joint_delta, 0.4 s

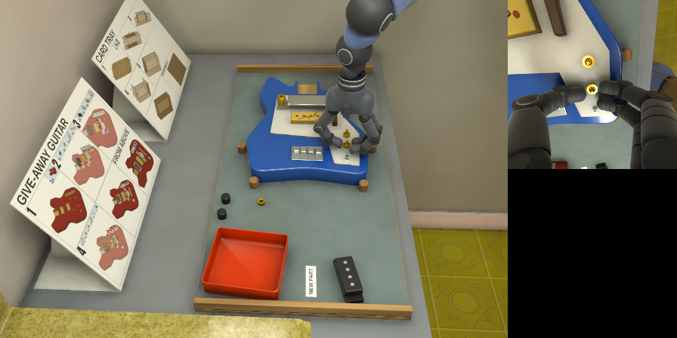R joints 123 43 -124 118 -70 16 -22, 674 -250 61, -1 0 -100, -100 -6 1, 17, tips 0 -21 159, 15 19 160, -15 18 160. Torso joints 545. Base. Camera 490 762 911, 29 -68 -67, -93 -35 -5

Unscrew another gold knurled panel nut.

R483504522491480496938499t500500500i500500500m500500500 B500500500
